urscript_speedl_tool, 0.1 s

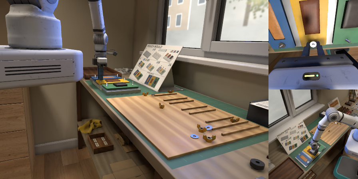R -193 211 1090, 0 100 0, 43 0 -90, 23. Base. Camera 270, 1 24 97, 100 -5 0

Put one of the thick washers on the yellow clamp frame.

speedl(in_tool([0.001, 0.001, 0.034, 0.00, 0.00, 0.00]), a=5)
rq_move(255)
set_base([0.000, 0.000, 0.00])
